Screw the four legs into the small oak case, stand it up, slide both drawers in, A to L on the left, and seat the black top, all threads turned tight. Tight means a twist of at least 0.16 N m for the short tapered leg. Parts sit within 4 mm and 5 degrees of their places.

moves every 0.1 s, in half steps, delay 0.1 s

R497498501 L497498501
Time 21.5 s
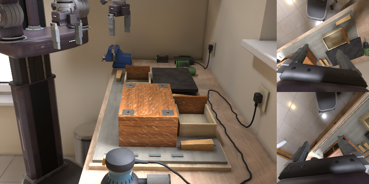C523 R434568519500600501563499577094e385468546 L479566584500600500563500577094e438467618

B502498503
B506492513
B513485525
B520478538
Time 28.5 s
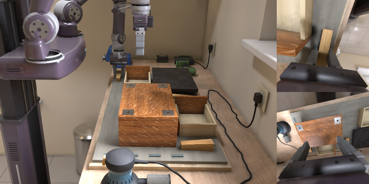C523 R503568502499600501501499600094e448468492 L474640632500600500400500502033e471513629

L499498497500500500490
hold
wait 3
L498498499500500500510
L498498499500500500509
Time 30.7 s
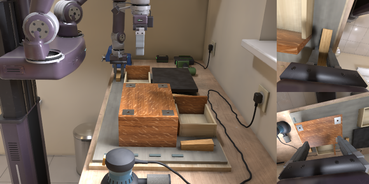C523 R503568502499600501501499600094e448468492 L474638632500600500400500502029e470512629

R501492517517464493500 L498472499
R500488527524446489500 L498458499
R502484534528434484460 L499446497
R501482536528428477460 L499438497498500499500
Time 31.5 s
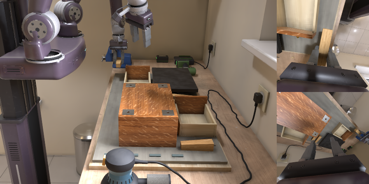C523 R505563515511592538425483564050e443467489 L474615631501600495400501503029e461494622

R501480536525434455500 L522412436477502495500
R504478535524438451500 L533432414475504494500
R504478533522442450500 L540450401473504493500
R502482528516454455500 L541460396473502493500
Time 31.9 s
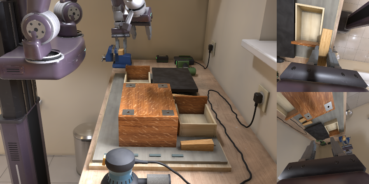C523 R506558523517579559402506521050e443467488 L480599617504598479400505504029e454481611

R500488519511466464500 L542464394473502493500
R499492510507482479500 L543464392473504492500
L541464391473504492500
R496498499 L540464393471502491500
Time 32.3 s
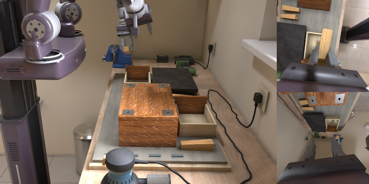C523 R507556527520570568403526501050e444468487 L489591594508592462401511505029e455478602

L542462394471502491500
L542462394473502492500
L540462393473502492500
L540462393473502492500
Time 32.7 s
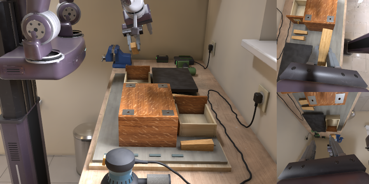C523 R506556527520570568403526502050e444468487 L498584572512583445402517504029e457477594

L542462394473502492500
L539464395473502492500
L538464401473502492500
L530470417477502493500
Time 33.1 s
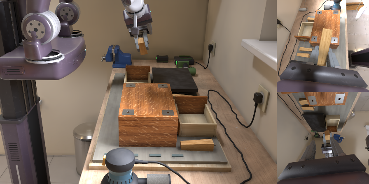C523 R506556527520570568403526502050e444468487 L508575547515569429403524502029e461479585

L521478440483500495500
L510488468
hold
L498498499
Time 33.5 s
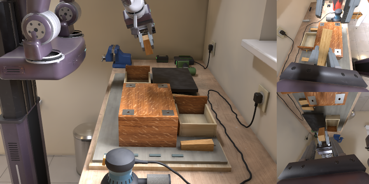C523 R506556527520570568403526502050e443468487 L511572538517563424403526501029e462480583

hold
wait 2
R496498499 L497500501
hold
R496498501
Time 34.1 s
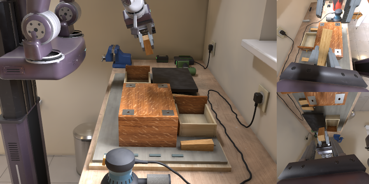C523 R506556527520570568403526502050e443468487 L511572539517563424403526500029e462480583

hold
hold
hold
R508514509499498502500
R515530517499496502500
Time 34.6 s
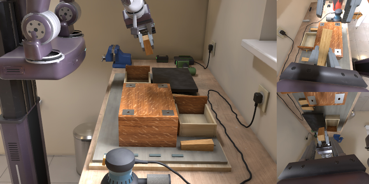C523 R506557527520570568403526502050e443468487 L511572539517563424403526500029e462480583

R517538526
R514536530
R507530530
R502524526
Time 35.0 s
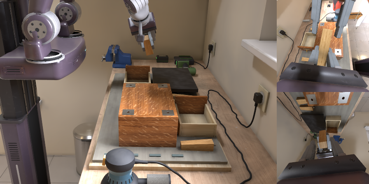C523 R510565533518571568403525500050e452471489 L511573539517563424403526500029e462480583

R500514515
hold
hold
R498498499500500500460
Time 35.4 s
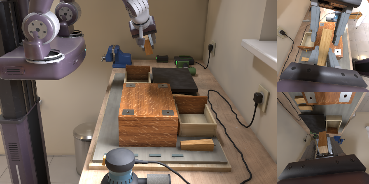C523 R511568535518571568403525500050e455473491 L511572539517563424403526500029e462480583

R498498499500500500460
R497498501500500500460
R498498499501500498490
R498498499501500498490 L498498499500502500519
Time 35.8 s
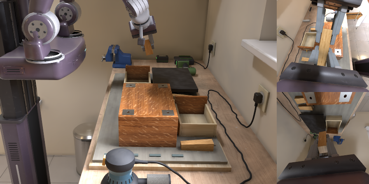C523 R511568535518571568403525500028e455473491 L511572539517563424403526500029e462480583

R498498499500500500490
hold
hold
L497496503
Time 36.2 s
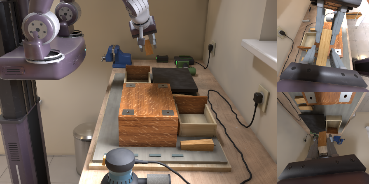C523 R511568535518571568403525500028e455473491 L511572539516563424403526501048e462480583

L491484520506500500500
L488472538512498502500
L485466554520498504500
R495498496498500499500 L481470559527498508500
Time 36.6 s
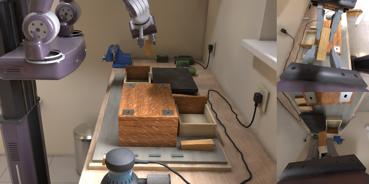C523 R511568535518571568403525500028e455473491 L510569544516568428403525502048e459477584

R491506476491500501500 L481484553532498510500
R487514450484500503500 L481502540534498511500
R480522423475500507500 L483510534534496511500
R475528406469502511500 L483510533534496511500
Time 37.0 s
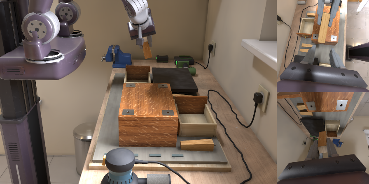C523 R509570528517576562403523498028e454473490 L506567555512583446402517505048e451472584

R472530397467504513500 L481508534534496511500
R470530396465506512500 L480508536537496510500
R470530394463506511500 L482508536537496510500
R470528394463506511500 L482508536535496509500
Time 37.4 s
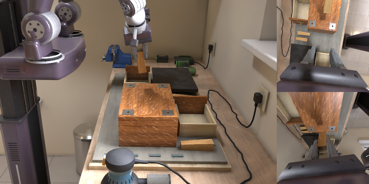C523 R502577504510591539401513496028e451471485 L502570563506596472400507505048e448469581

R470528394465506512500 L481508534535496509500
R472528395463506511500 L481506534533494508500
R472526395463506511500 L485506527527496507500
R471524401465506510500 L490504520520498504500
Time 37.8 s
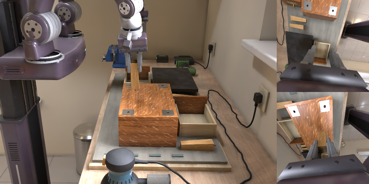C523 R498582484504598518400505497028e451471482 L499571570501600492400501502048e447469580

R475518419472504508500 L492500512512498502500
R483512442479504506500
R489506469487502502500 L497498501
hold
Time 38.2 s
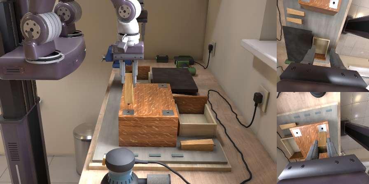C523 R494586469500600501400500500028e453472479 L498571572500600500400500502048e447469579

hold
hold
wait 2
L496498501
hold
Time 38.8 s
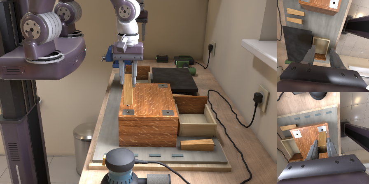C523 R493586469500600500400500500028e453472479 L499571572500600500400500502048e448469579

hold
hold
R498508487498502499500
R500518475
R500520479498502499500
